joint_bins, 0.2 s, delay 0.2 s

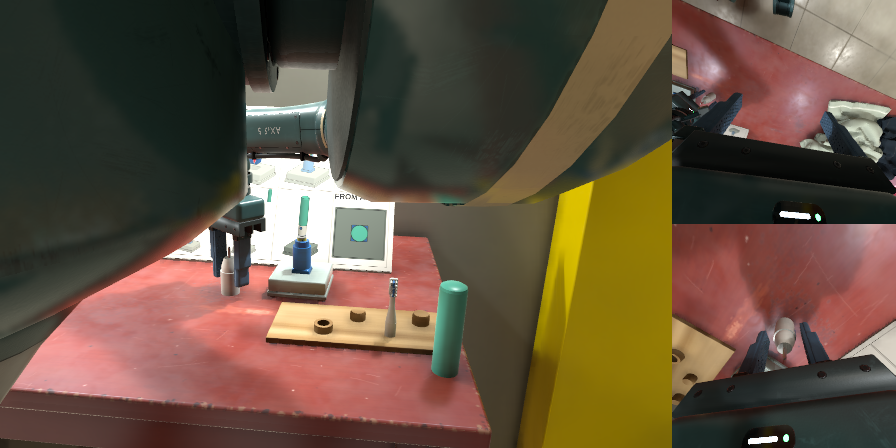R joints 74 11 -84 59 -104 85 -86, 558 -59 32, -1 0 -100, 72 69 -1, 44. L joints 91 46 -64 111 -79 115 -112, 399 196 294, 0 0 -100, 0 100 0, 110. Torso joints 333. Base. Camera -99 -166 301, 96 -7 -28, -6 -100 3

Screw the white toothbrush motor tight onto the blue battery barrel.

128 127 128 127 128 128 127 0 128 128 128 128 128 128 128 255 128 128 128 128
